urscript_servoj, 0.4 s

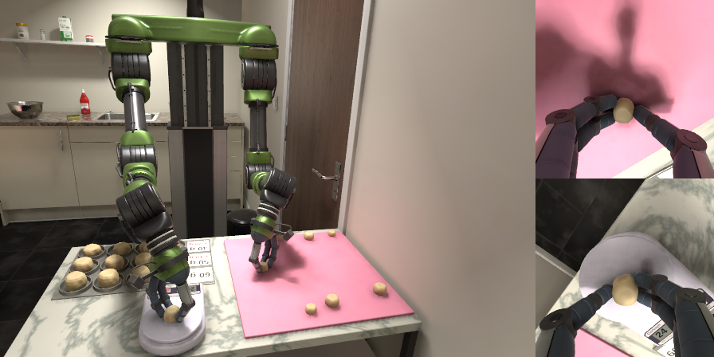R joints -8 43 55 25 -66 140, 753 -83 63, 0 0 -100, -71 -70 0, 24, tips 0 -21 145, 12 20 147, -12 20 147. L joints -2 8 103 27 -80 140, 556 156 26, 0 0 -100, 71 -71 0, 19, tips 0 18 145, 12 -18 146, -12 -17 147. Torso joints 638. Base. Camera 1361 -34 563, -92 22 -32, 22 97 4
servoj([-0.1412, 0.7426, 0.9653, 0.4342, -1.1511, 2.4359]) # right
rq_move(207) # right
set_thumb([0.000, -0.021, 0.145]) # right
set_index([0.012, 0.020, 0.147]) # right
set_middle([-0.012, 0.020, 0.147]) # right
servoj([-0.0336, 0.1406, 1.7958, 0.4638, -1.4036, 2.4351]) # left
rq_move(217) # left
set_thumb([0.000, 0.018, 0.145]) # left
set_index([0.012, -0.018, 0.146]) # left
set_middle([-0.012, -0.017, 0.147]) # left
set_torso([0.638])
set_base([0.000, 0.000, 0.0000])

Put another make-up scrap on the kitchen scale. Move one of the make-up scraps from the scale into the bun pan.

servoj([-0.1411, 0.7212, 1.0276, 0.4271, -1.1881, 2.4543]) # right
rq_move(212) # right
set_thumb([0.000, -0.020, 0.145]) # right
set_index([0.012, 0.019, 0.146]) # right
set_middle([-0.012, 0.018, 0.146]) # right
servoj([-0.0332, 0.1507, 1.8171, 0.4618, -1.4317, 2.4489]) # left
rq_move(222) # left
set_thumb([0.000, 0.017, 0.145]) # left
set_middle([-0.012, -0.015, 0.147]) # left
